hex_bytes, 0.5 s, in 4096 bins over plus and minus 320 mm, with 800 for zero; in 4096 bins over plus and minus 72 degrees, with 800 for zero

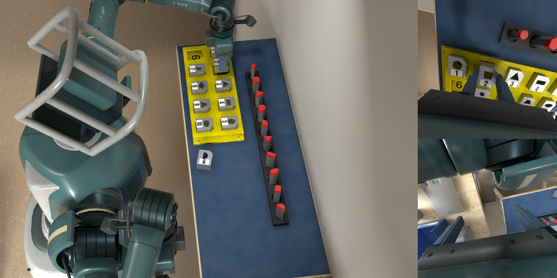R -95 1124 524, 0 100 0, -11 0 99, 110. L 27 1393 1286, 0 100 -1, 11 -1 -99, 38. Base. Camera 1429, -1 81 59, 100 1 0

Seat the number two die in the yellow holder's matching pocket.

8008008008008008000007F17FC84F80F80280FBCD800800800
